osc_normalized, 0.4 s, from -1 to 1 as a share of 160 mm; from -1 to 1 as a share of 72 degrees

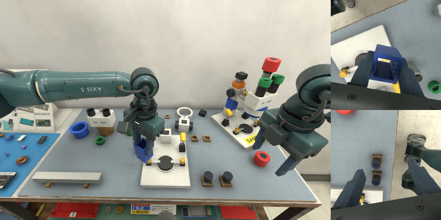R 343 -267 1000, 0 1 -100, -96 -26 0, 68. L 401 69 965, -12 9 -99, 58 82 0, 37. Base. Head 0 38. Camera 116 0 1329, 79 0 -61, 0 -100 0

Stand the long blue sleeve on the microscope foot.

[0.000, 0.000, 0.000, 0.000, 0.000, 0.000, -0.24, 0.522, -0.268, 0.108, -0.002, 0.007, 0.293, 0.48, 0.000, 0.000, 0.000, 0.000, 0.000]
